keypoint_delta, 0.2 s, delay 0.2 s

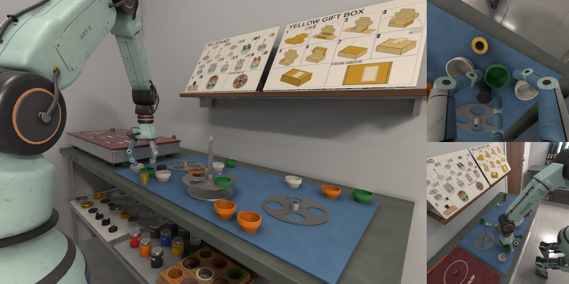R -249 225 840, 0 100 0, -69 0 73, 62, tips 0 -39 146, 34 19 147, -34 19 147. Base. Camera 291, 0 17 99, 100 -2 0

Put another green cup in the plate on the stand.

R500503499503500498496500505t500499500i499501500m500500500 B500500500
